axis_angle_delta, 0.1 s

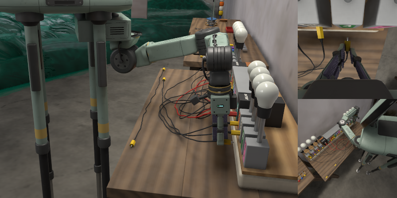R 401 -558 101, 10 -4 -99, -40 -92 0, 14. Base. Camera -55 -1389 588, 25 90 -37, 97 -26 2

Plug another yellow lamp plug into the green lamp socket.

position: 0.3 -0.1 -0.2; rotation: -0.93 -0.35 0.14 0.3; gripper: 0.0
